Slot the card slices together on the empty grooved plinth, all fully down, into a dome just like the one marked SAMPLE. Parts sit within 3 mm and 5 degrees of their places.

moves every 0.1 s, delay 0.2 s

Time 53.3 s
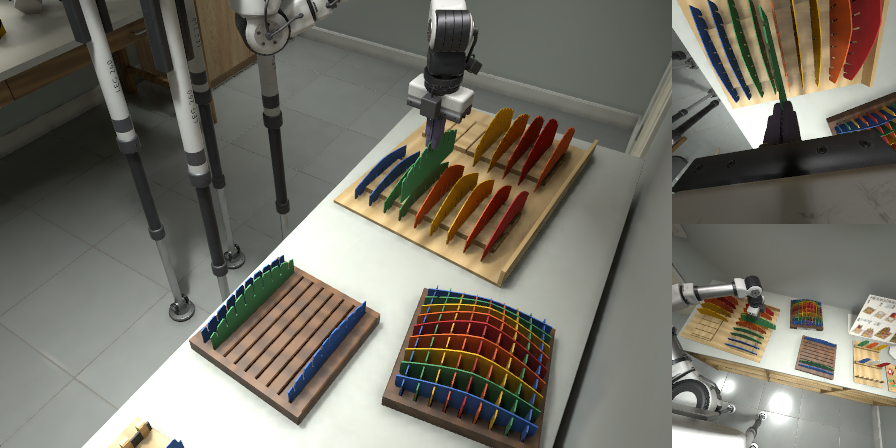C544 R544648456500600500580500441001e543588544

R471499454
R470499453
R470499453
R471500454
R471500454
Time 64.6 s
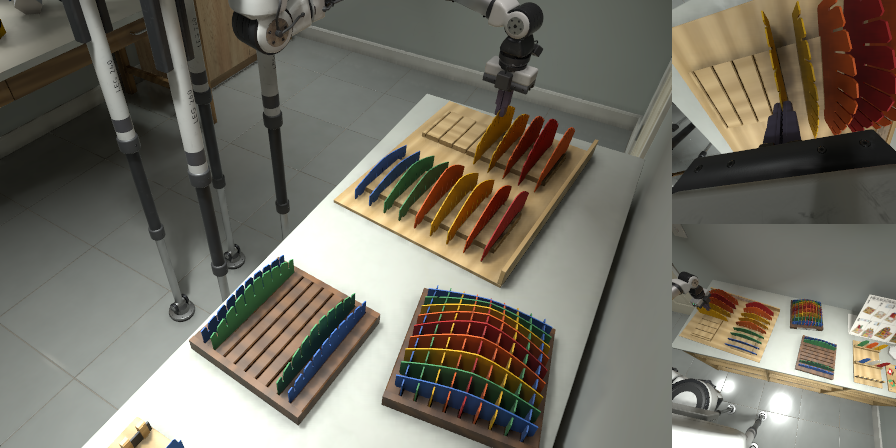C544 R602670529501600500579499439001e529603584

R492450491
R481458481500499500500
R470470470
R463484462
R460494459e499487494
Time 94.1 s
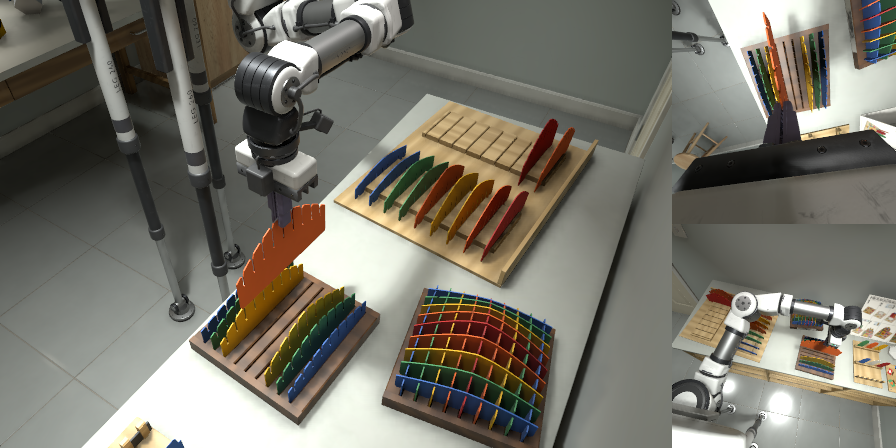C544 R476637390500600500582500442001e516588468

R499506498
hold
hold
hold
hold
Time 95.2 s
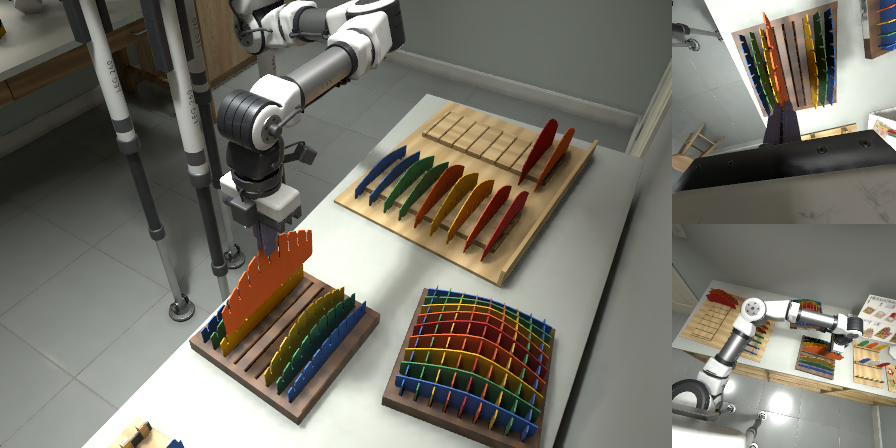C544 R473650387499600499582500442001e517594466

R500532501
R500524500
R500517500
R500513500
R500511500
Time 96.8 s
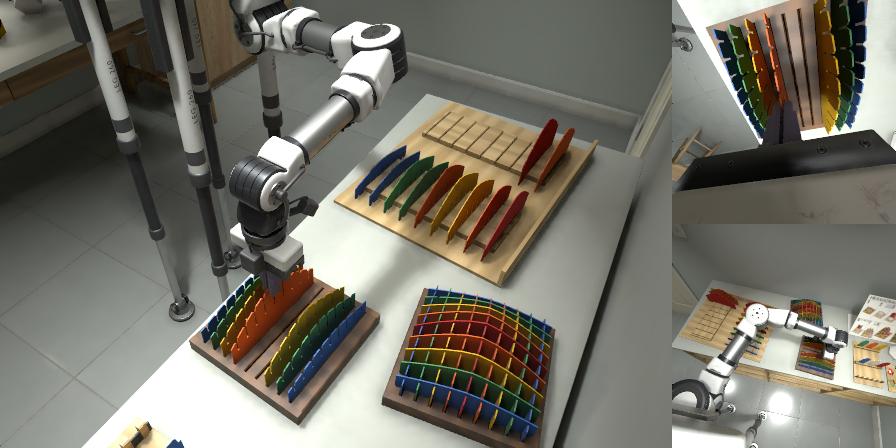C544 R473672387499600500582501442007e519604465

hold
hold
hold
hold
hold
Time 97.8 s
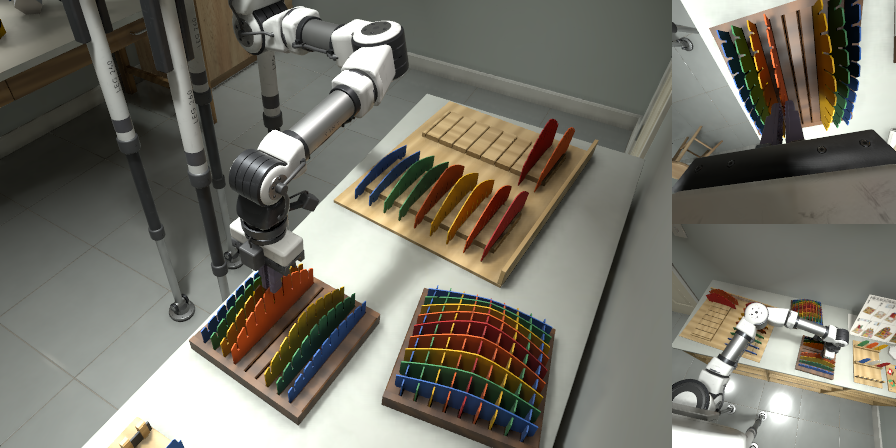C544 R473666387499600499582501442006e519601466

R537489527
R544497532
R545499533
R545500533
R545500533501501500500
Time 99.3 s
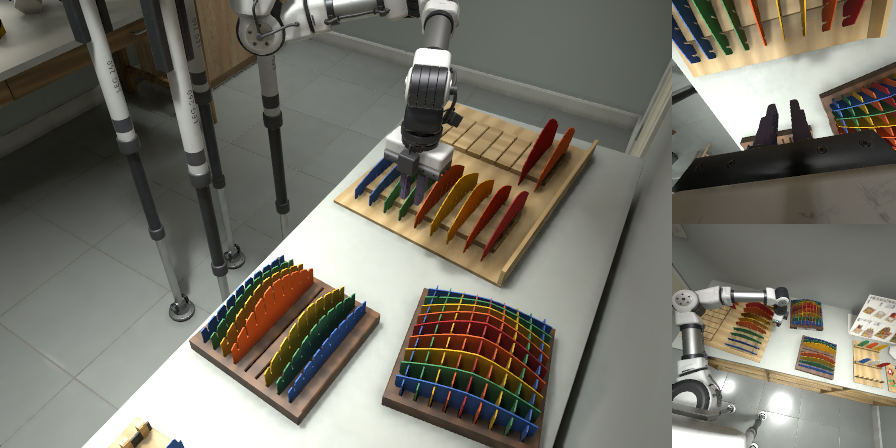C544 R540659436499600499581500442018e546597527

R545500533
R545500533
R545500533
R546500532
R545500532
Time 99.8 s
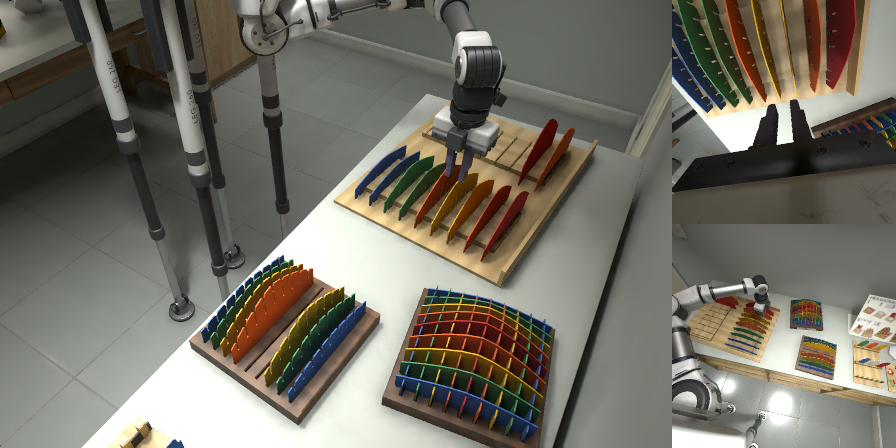C544 R564660454500600499581499441018e546599543

R545501532
R545501533501501500500
R545500533
R545500532
R545500532
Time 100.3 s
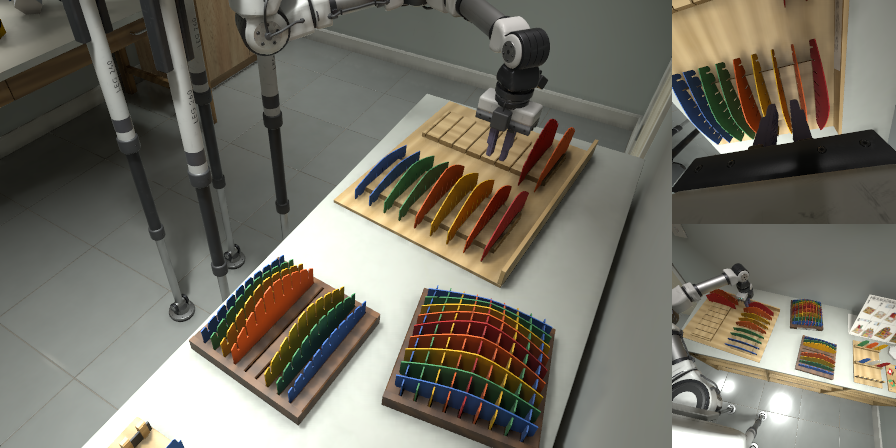C544 R588660471500600499580500440018e545601551

R545500533
R545500533500500499500
R545500533
R545500532
R545501531
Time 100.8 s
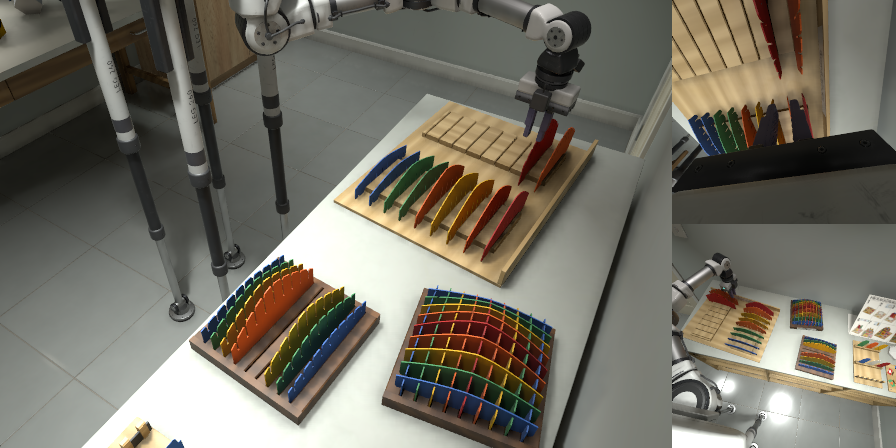C544 R612660489500600499580500440018e545604551

R542503529
R535506524500501499500
R527509518
R517510511
R508510504
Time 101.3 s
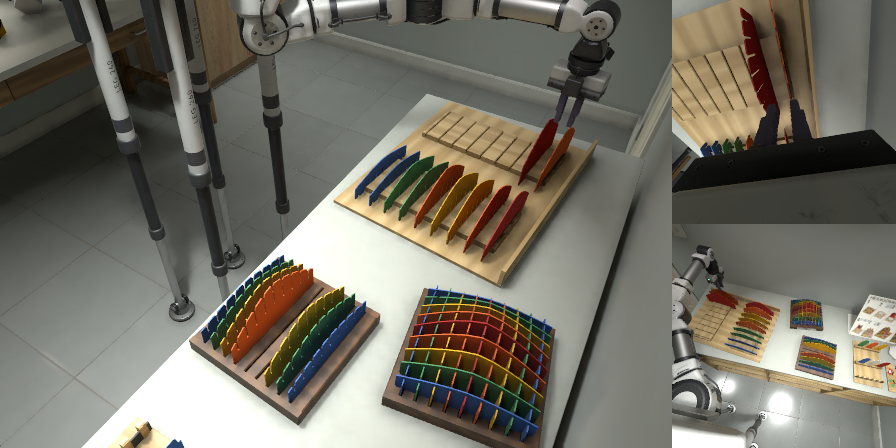C544 R632662504500600499580499439018e548609539

hold
hold
R500500500
hold
hold
hold
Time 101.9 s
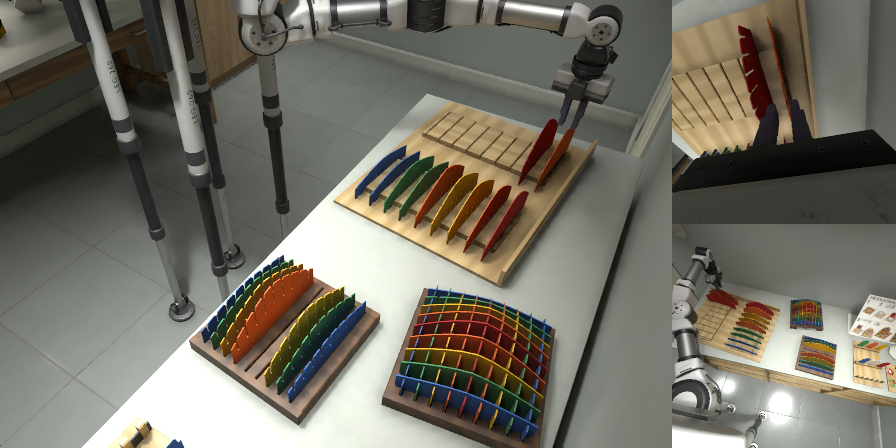C544 R634665505501600499579499439018e548610537

hold
R500503500
R500508500
R500513500
R500515499
R500512500
R500507500
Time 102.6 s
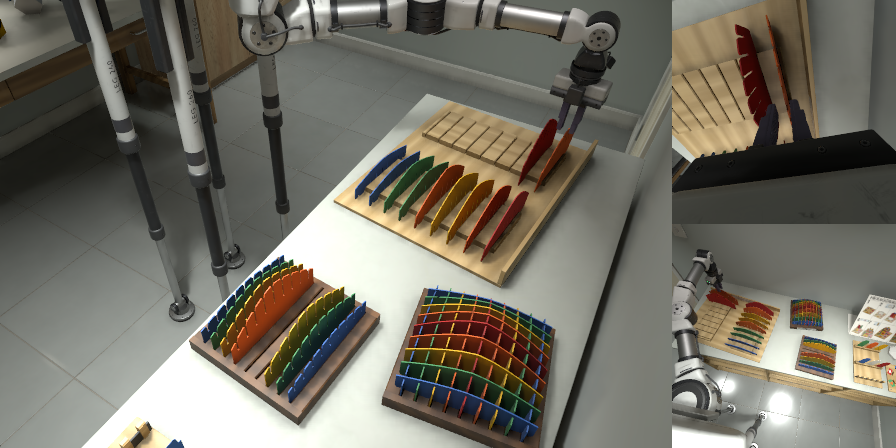C544 R634670505501600499580499439018e548612537

R500503500
hold
R500501500500500500482
hold
hold
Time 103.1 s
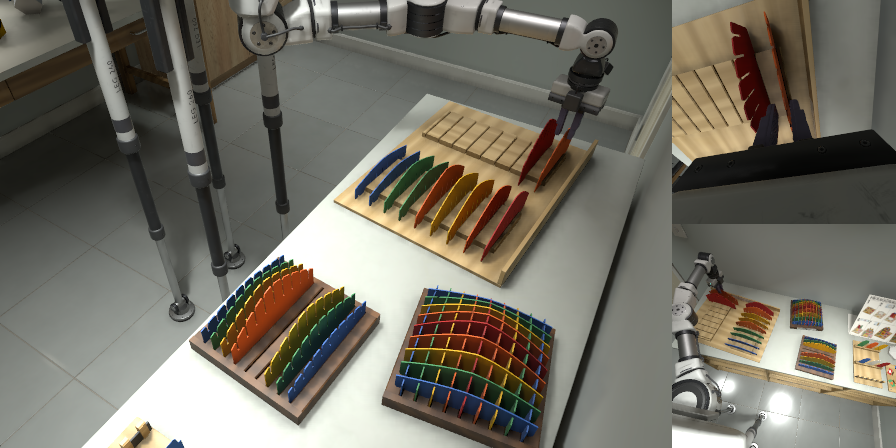C544 R633672505501600499580499439018e548613537

hold
hold
hold
hold
hold
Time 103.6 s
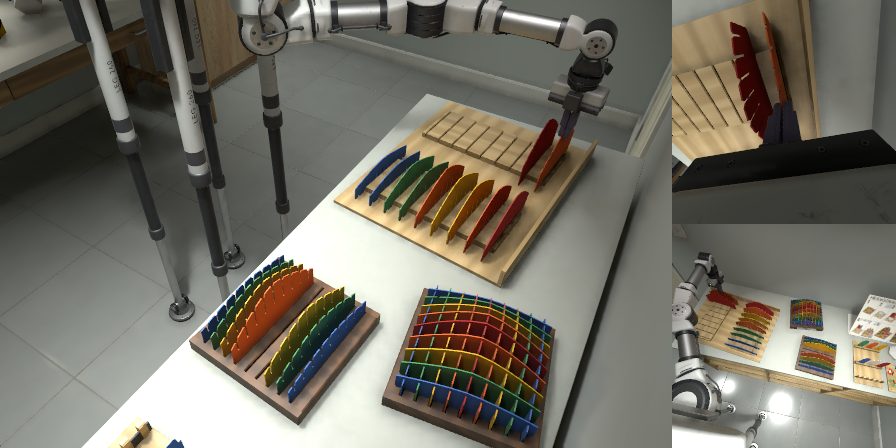C544 R633672505501600499580499439001e548613537

R500493500
R500485500
R500473500
R500464500
R499454499
R496448496
R487450489
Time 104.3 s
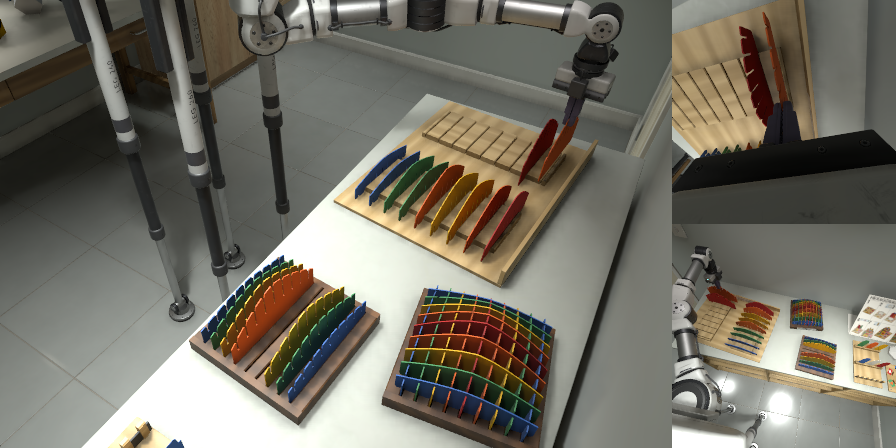C544 R633659505501600499580499439001e548606535

R477459481
R466475473
R459488467500499501500
R456496465
R456498464
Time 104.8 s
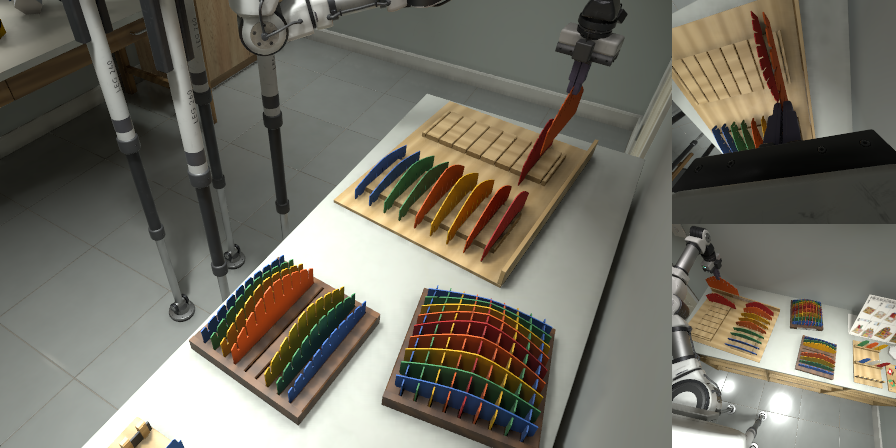C544 R622639495501600499579499439001e545595543

R456499464
R456499464
R456499463
R455498463
R455498463
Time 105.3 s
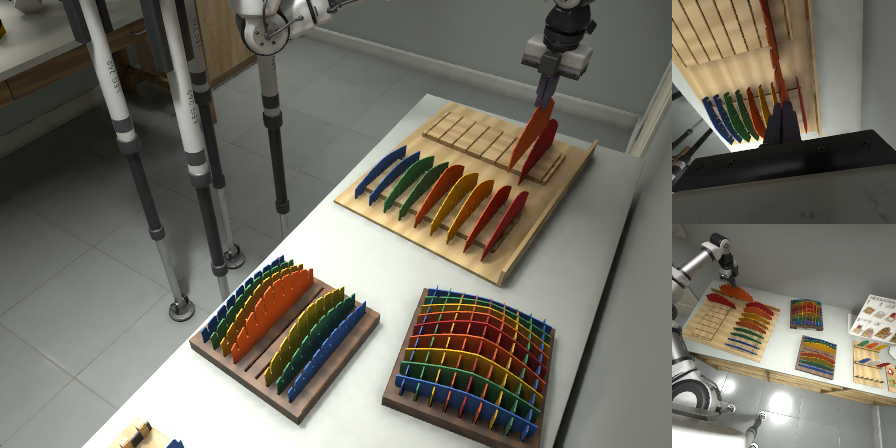C544 R599637476501600500580499440001e543592547

R456498464500499500500
R457499464
R456498464
R456498465
R456498464
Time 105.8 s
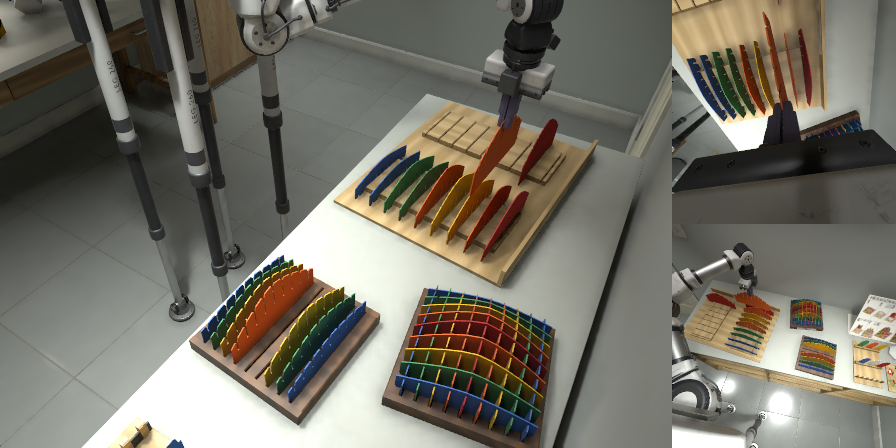C544 R576636457501600500581499441001e543588540

R457498464
R457498464
R456498464
R456497464
R456498464499499501500
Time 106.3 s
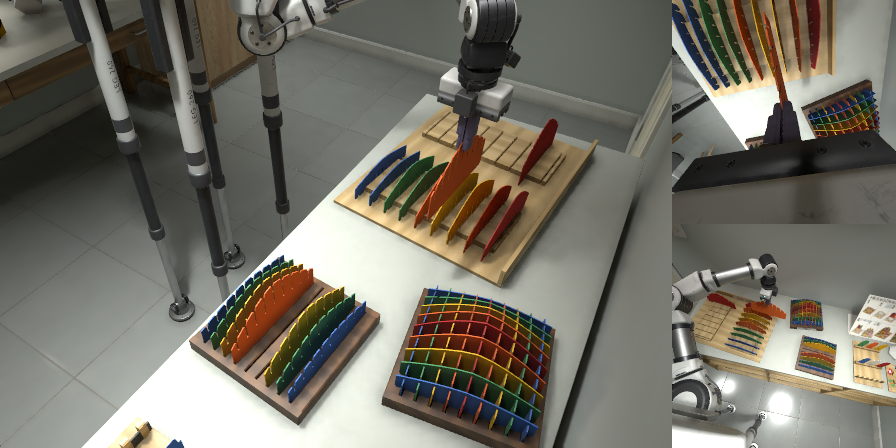C544 R553635438500600500581500441001e542585526

R457498465
R457498465e493503462
R456498464500500500500e493509459
R456498464e490508458
R456498464e485501459
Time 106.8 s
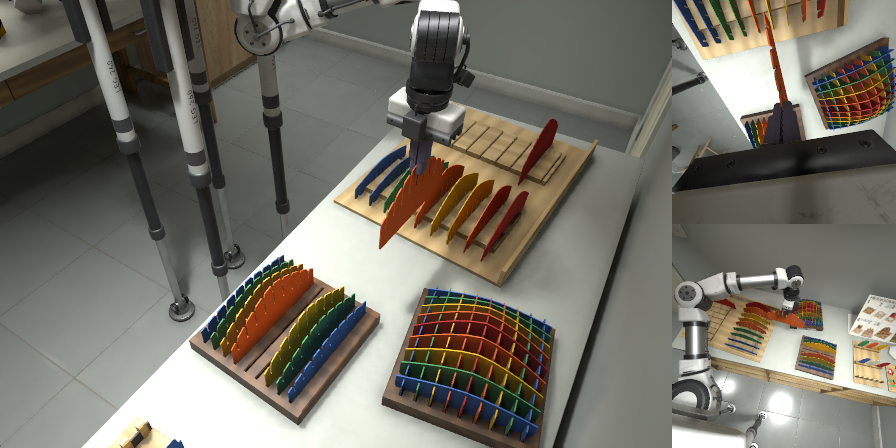C544 R529634419500600499581500441001e539586506

R457498465
R456498464
R456498464
R457498464
R458498465499499500500
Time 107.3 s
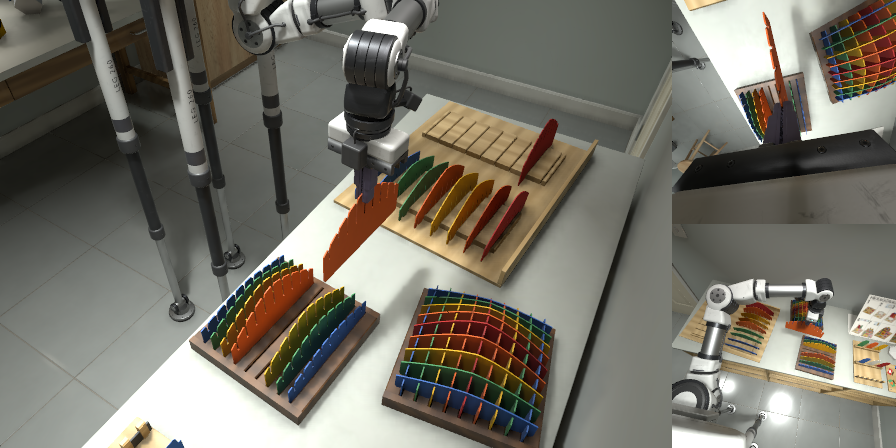C544 R506633399499600500581500441001e529586484

R459500467
R465505472
R473508478
R485510487
R493510494
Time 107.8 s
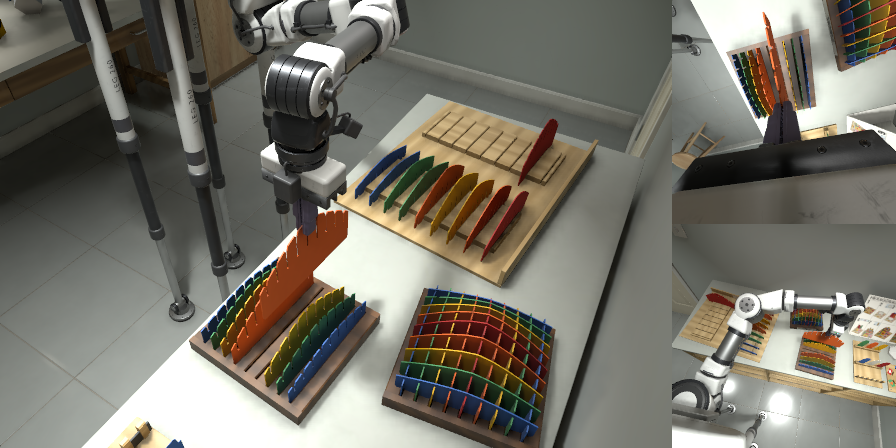C544 R486634382499600500582500442001e514588466

hold
hold
hold
R500500500
hold
hold
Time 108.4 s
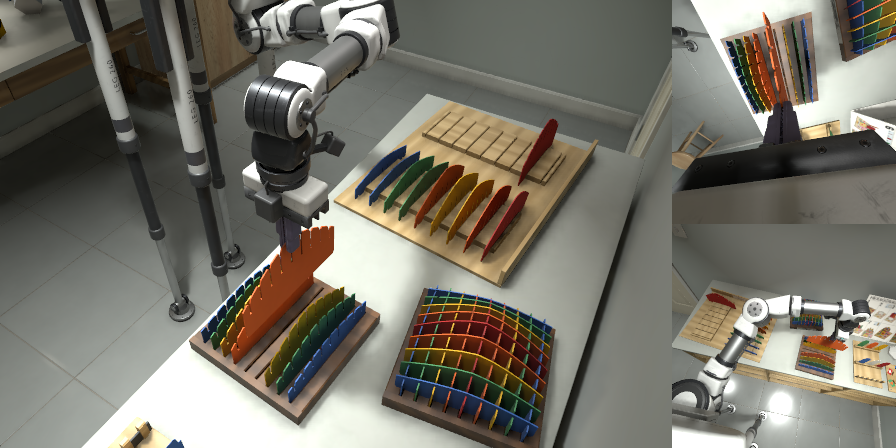C544 R483637380499600499582500442001e513589465

R500505500
R500512500
R500523500
R500532500
R500539501
R500540501
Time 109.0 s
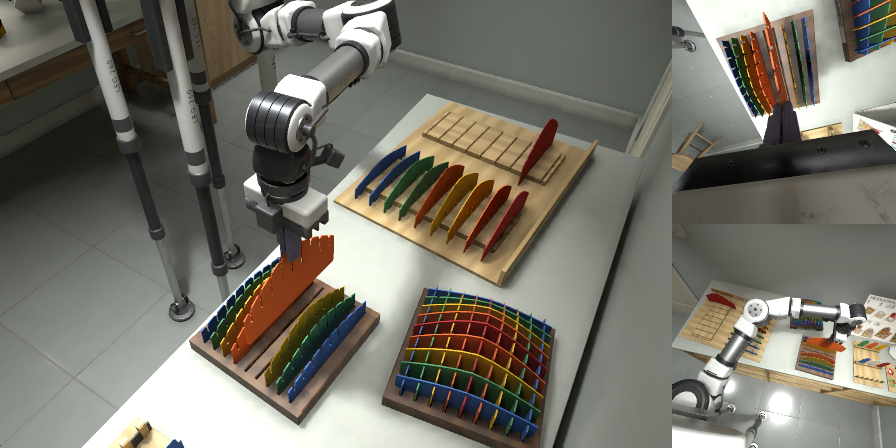C544 R482646380499600499582500442001e515593465

R500537500
R500532500
R500524500
R500517500
R500511500
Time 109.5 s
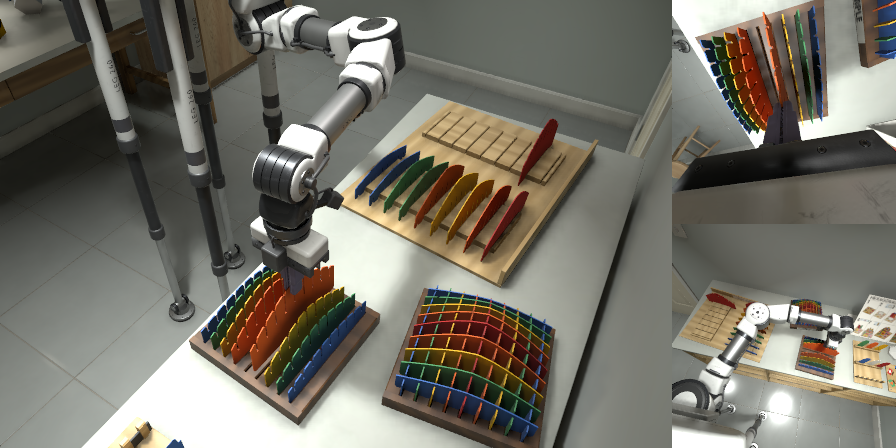C544 R483664380499600499582500442001e517602464

R500510500
R500510500
R500511500
R500509500
R500507500
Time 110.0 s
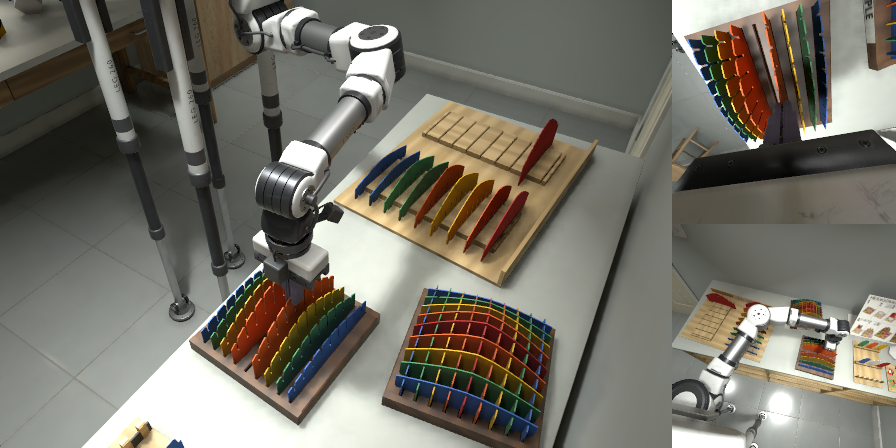C544 R483670380499600499582500442001e518604464

R500504500
hold
hold
R500501500500500500510
R500501500500500500507
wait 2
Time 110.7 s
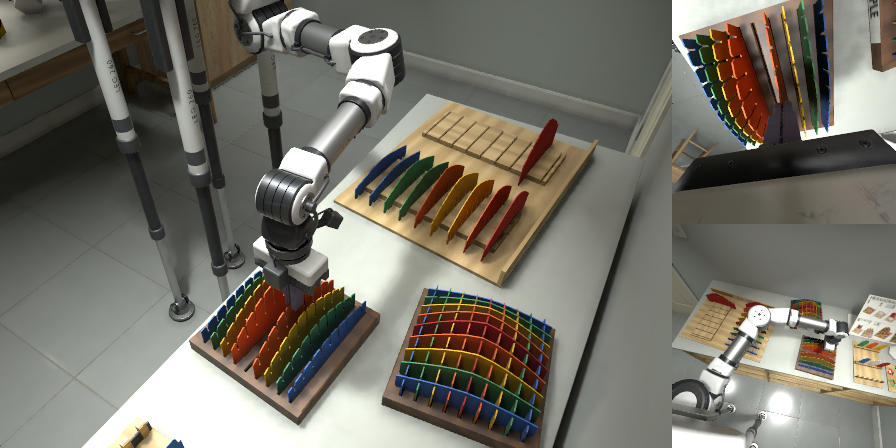C544 R482672380500600500582500442001e518605463

hold
hold
hold
hold
hold
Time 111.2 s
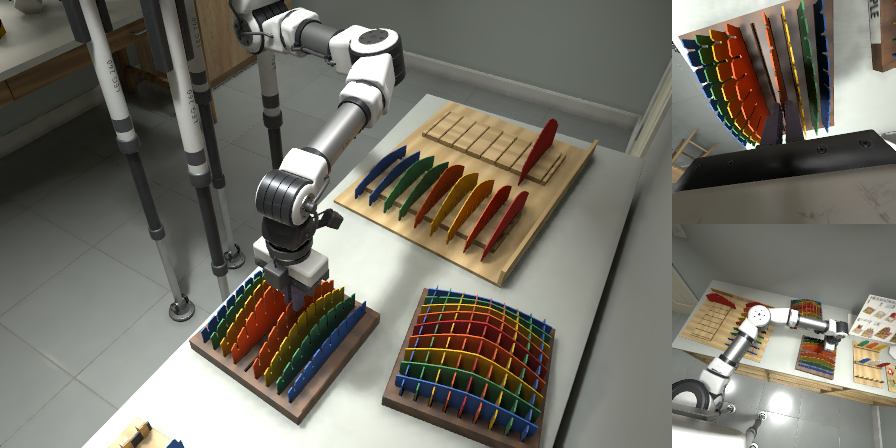C544 R483672380499600499582500442006e518605463

R500493500
R501485501
R505474504
R511468510500500500512
R524475522
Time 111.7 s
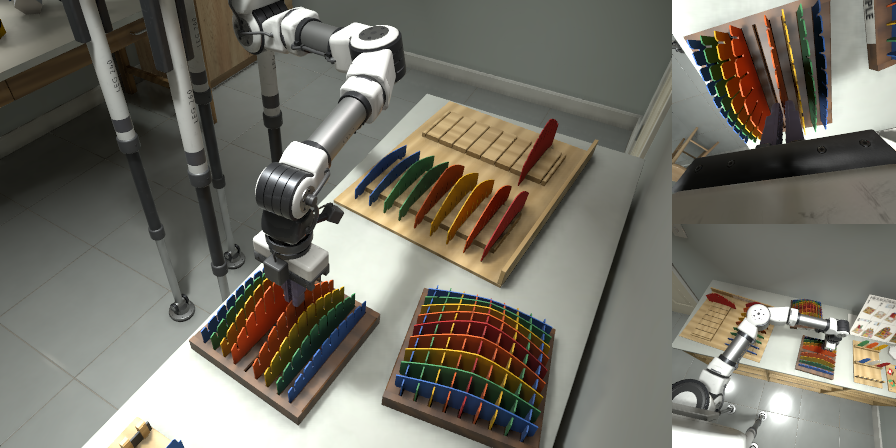C544 R483666381499600499582500442006e518602465

R536488533
R543498538
R543500539
R542500539
R542499539501501500500
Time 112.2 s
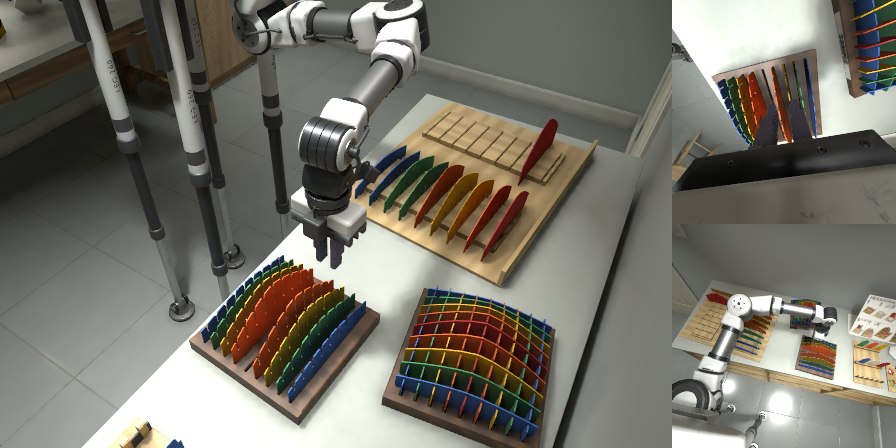C544 R501659397500600499582500442018e532597483

R543500538
R543500538
R543500538
R542499539
R542500539
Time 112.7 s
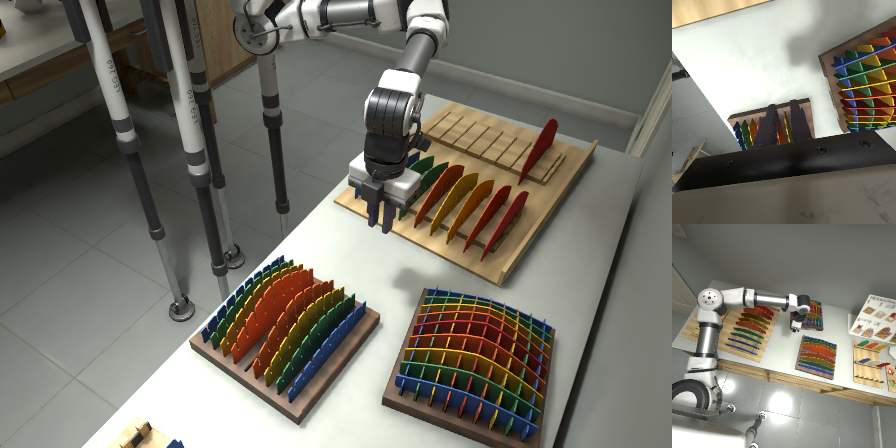C544 R524659418500600499581500442018e543596507

R542500538
R543500538
R543500539501501500500
R542500539
R542499538
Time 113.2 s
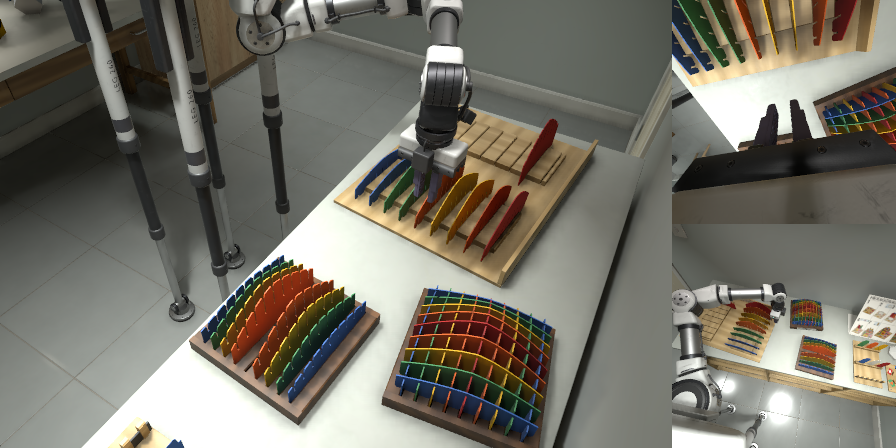C544 R546659438500600499581500441018e546597529

R543499538
R543500538500500500500
R542500538
R542499538
R542499539
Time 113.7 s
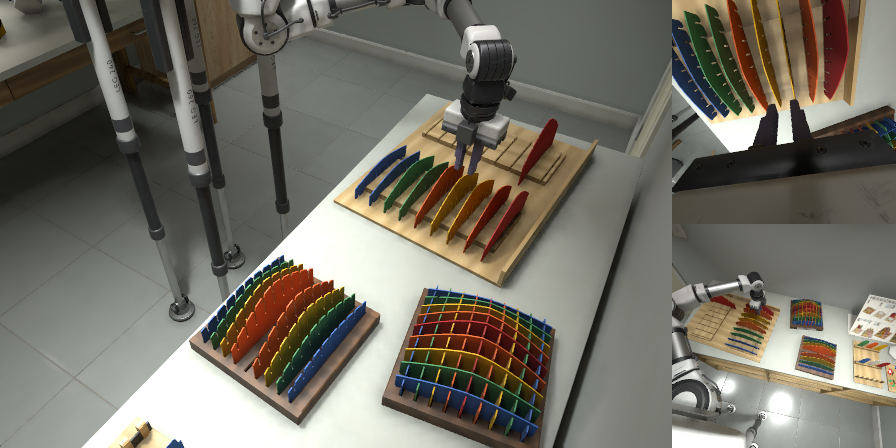C544 R569659459500600499581500441018e545598547

R543500539
R543500539
R542500538500501499500
R542500538
R543500538
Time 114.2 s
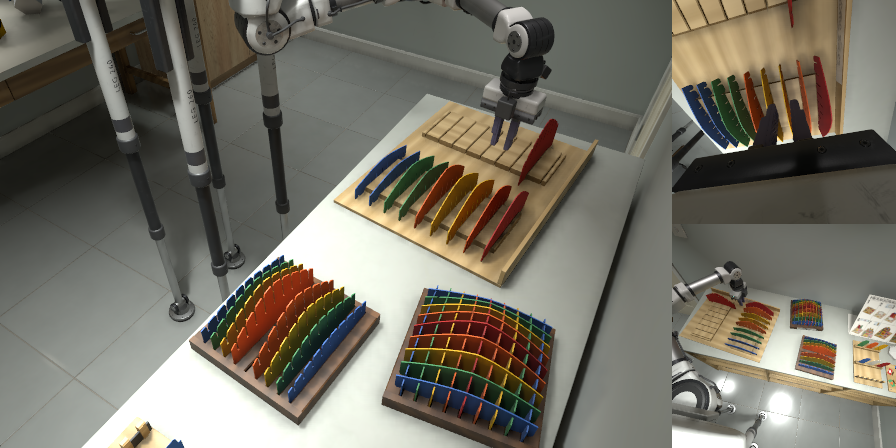C544 R591658480500600499580499440018e543600557

R543500538
R542500538
R541500538
R540501536
R534505529501501500500
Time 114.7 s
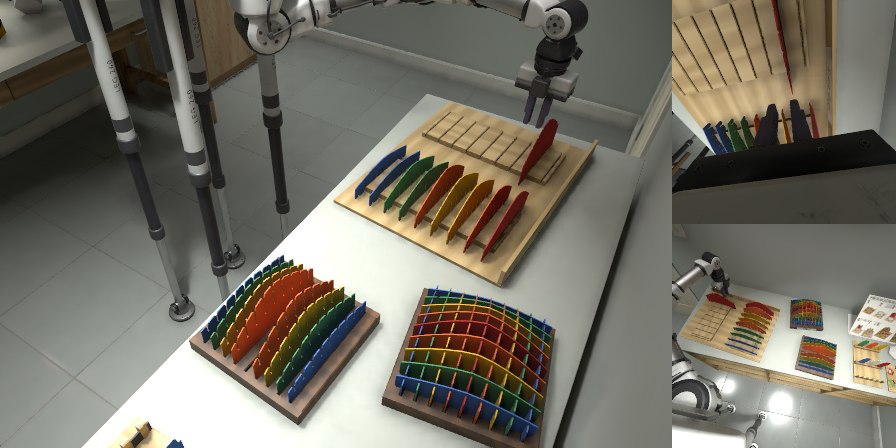C544 R614658500500600499580499440018e543603558

R526509523
R516511513
R508510506500500499500
R502506501
hold
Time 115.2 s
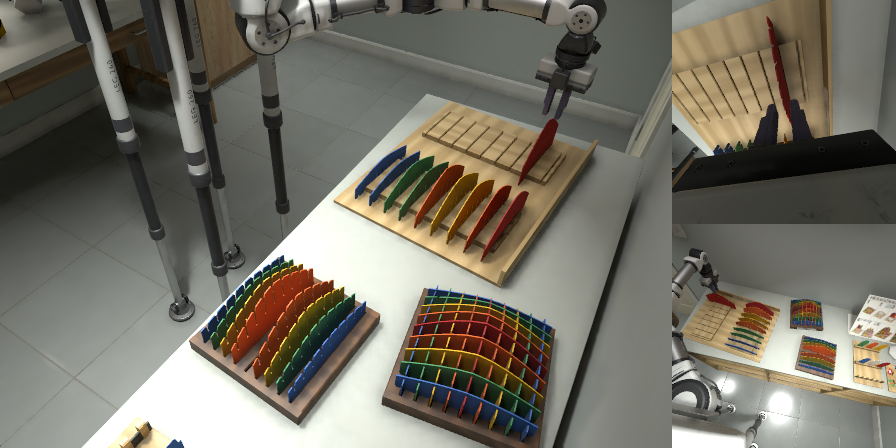C544 R625663511500600499579500439018e545607553

hold
hold
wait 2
R500503500
R500507500
R500512500
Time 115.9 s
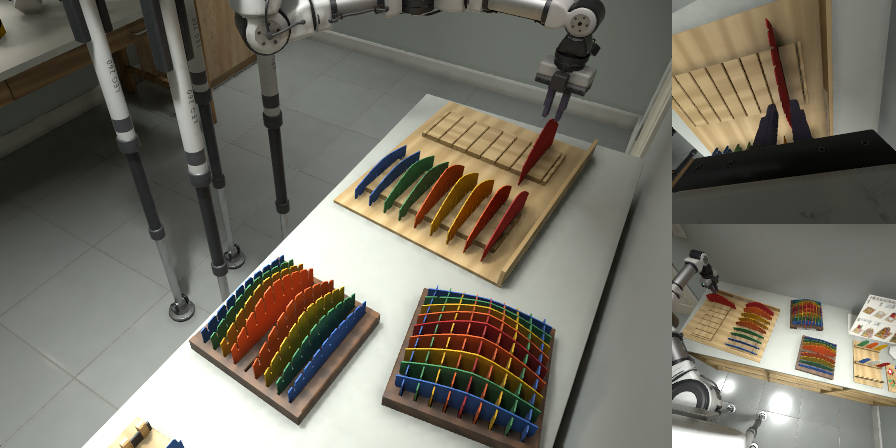C544 R626664511501600499579499439018e545607554

R500515500
R500512500
R500508500
hold
hold
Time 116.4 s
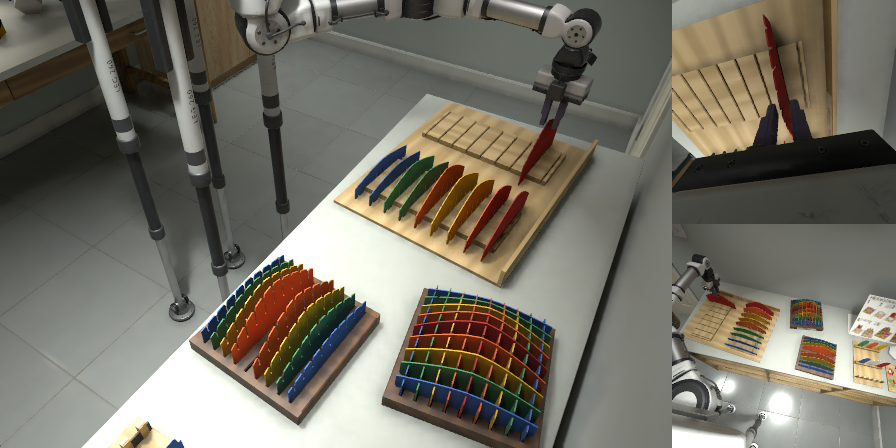C544 R626669511501600499579499439018e545610554

R500500500500500500482
hold
hold
hold
hold
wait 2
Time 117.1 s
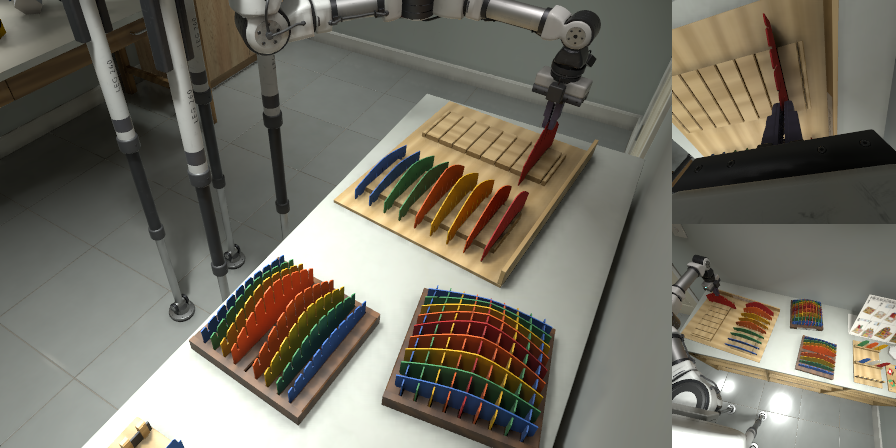C544 R625670511501600499579499439001e545610554

hold
R500493500
R500485500
R500473500
R499463498
R493455493
R485453487
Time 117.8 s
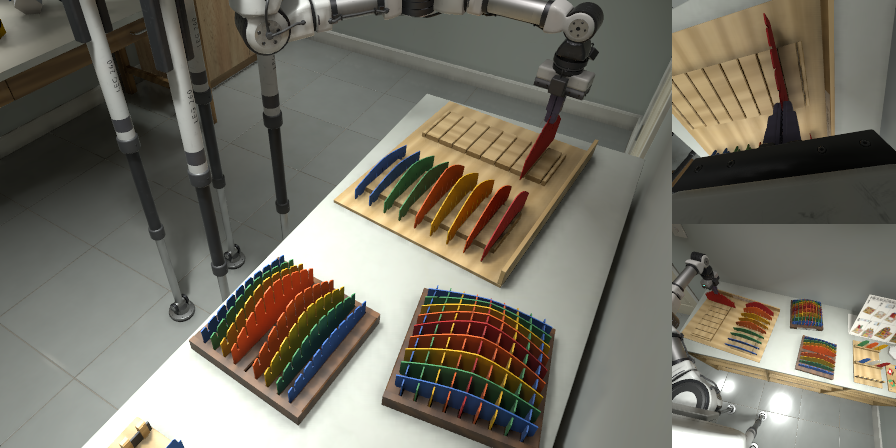C544 R625662511501600499579499439001e545605553

R473463477
R464477469500499500500
R458489465
R456494464
R456496463
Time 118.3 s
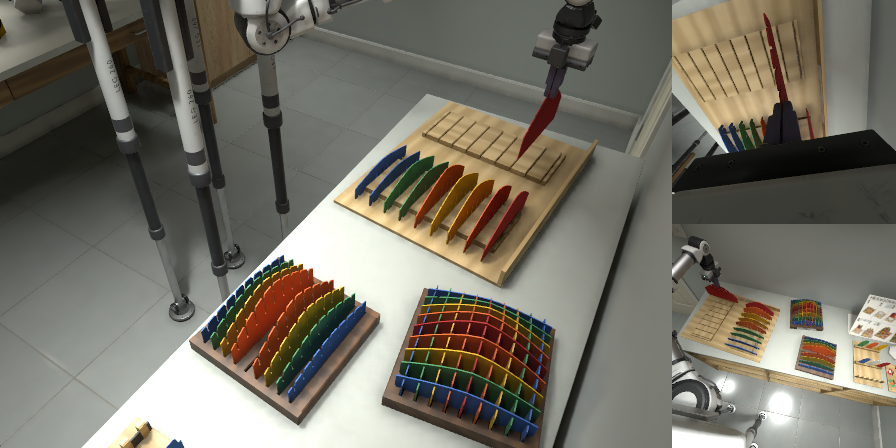C544 R613643500501600499580499440001e542595557

R456496462
R456497462
R456497462
R456496462500499501500
R456495463
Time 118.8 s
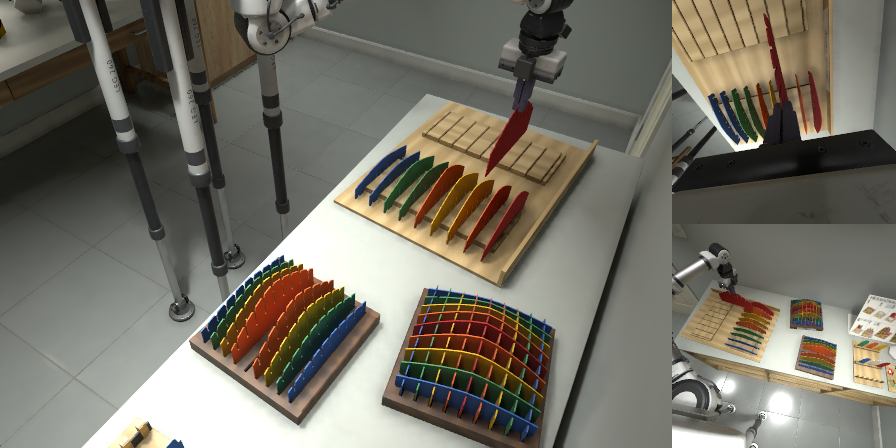C544 R590641480501600499580499440001e541591556

R456496463
R457496463
R456495463
R456495462
R456496462
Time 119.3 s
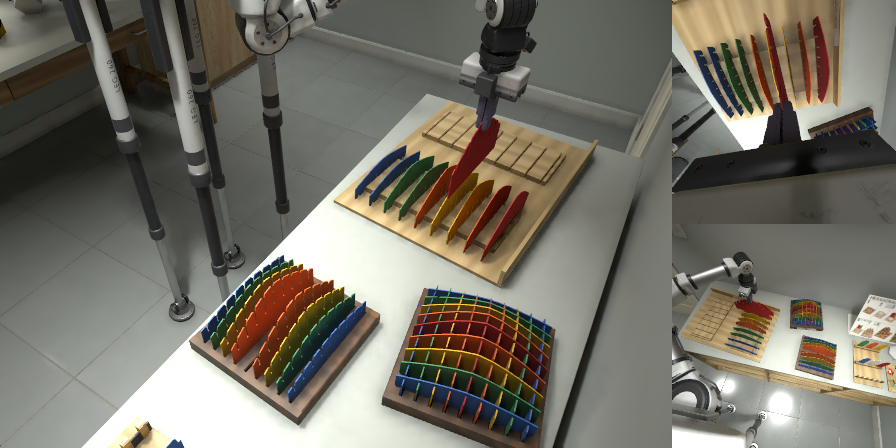C544 R566639460500600500580500441001e542587546

R456496463e504505469
R457496463e504508466
R457496463499499500500
R456496463
R456496463
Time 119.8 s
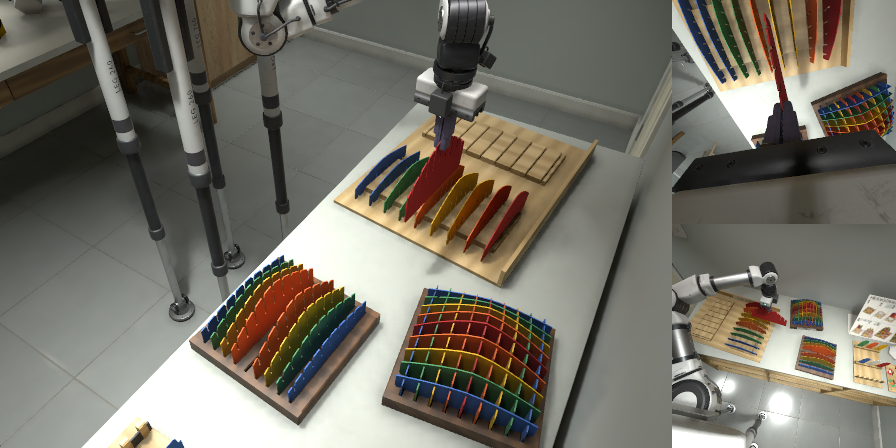C544 R543637440500600500581500441001e543587528

R457496463
R457496463
R456495463
R456495462
R456496462e485509452
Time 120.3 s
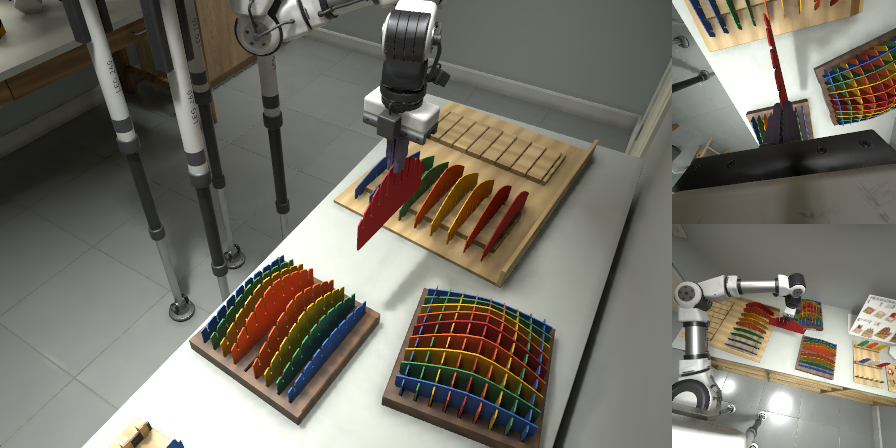C544 R520634420500600500581500441001e538584506

R457496463500499500500e484513454
R457496463e478506456
R456495463
R456496463499500500500
R459498465
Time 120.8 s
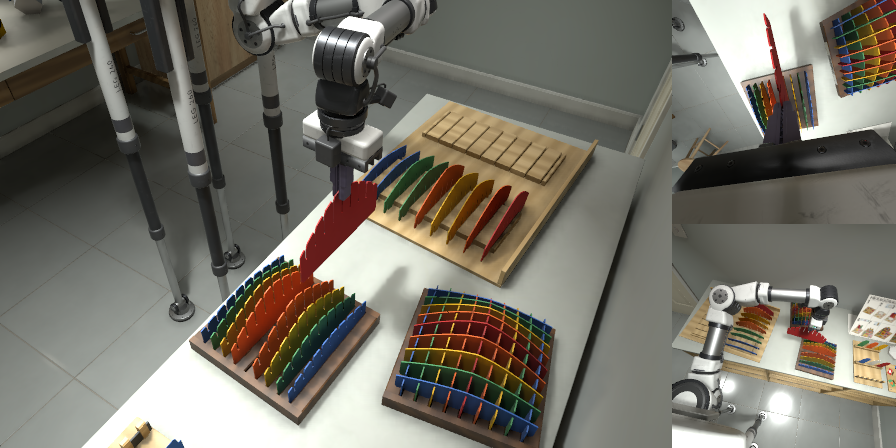C544 R497632400500600500581500442001e527586481

R466502470
R473507477
R483509486
R492509494
R498506498
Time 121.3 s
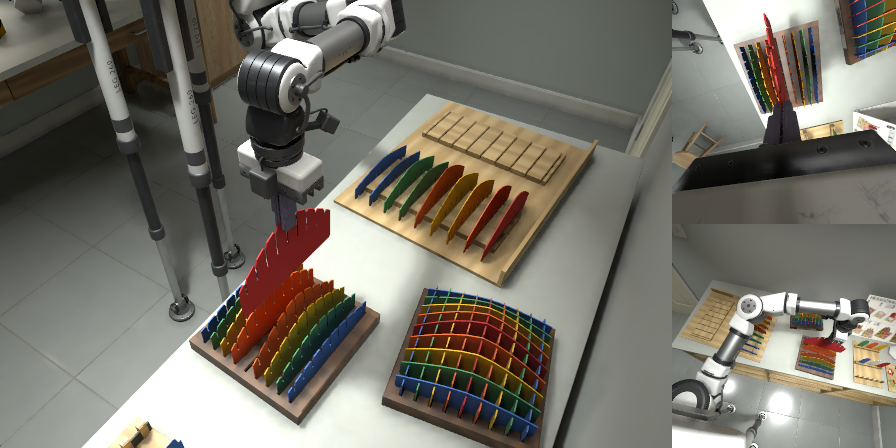C544 R478633384500600500582500442001e514588466

hold
hold
hold
hold
R501505500
R500512500
